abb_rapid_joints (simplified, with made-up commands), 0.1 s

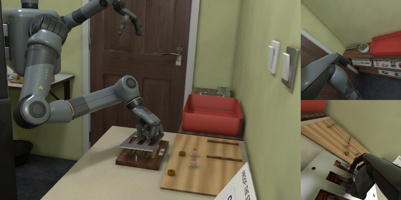R joints -27 30 -4 129 -10 -89 67, 354 -428 54, -10 -6 -99, 55 -83 0, 5, tips 17 30 108, 25 58 109, 6 45 63, -14 43 56. L joints 66 60 -37 116 62 -98 60, 588 148 413, 0 0 -100, -100 0 0, 96, tips 17 13 122, 29 -106 123, 6 -107 125, -18 -107 121. Torso joints 671. Camera -250 -1318 506, 54 80 -26, 83 -55 5
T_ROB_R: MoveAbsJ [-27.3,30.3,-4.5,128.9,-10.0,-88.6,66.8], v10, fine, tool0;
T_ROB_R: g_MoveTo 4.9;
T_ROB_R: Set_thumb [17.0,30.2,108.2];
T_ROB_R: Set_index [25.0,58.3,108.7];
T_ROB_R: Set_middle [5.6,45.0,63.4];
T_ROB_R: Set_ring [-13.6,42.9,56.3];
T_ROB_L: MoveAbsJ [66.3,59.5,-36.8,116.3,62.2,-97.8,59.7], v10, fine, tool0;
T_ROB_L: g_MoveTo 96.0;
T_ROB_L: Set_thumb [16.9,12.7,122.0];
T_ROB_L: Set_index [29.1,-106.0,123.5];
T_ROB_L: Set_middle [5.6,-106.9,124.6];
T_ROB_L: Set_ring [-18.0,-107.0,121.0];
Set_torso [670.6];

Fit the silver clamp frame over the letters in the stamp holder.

T_ROB_R: MoveAbsJ [-27.8,30.5,-4.3,129.1,-9.8,-87.8,66.3], v20, fine, tool0;
T_ROB_R: g_MoveTo 0.0;
T_ROB_R: Set_thumb [19.7,41.3,103.1];
T_ROB_R: Set_index [24.0,48.5,102.9];
T_ROB_R: Set_middle [5.6,45.0,63.3];
T_ROB_R: Set_ring [-13.4,42.4,56.6];
T_ROB_L: MoveAbsJ [66.3,59.6,-36.8,116.4,62.2,-97.8,59.7], v10, fine, tool0;
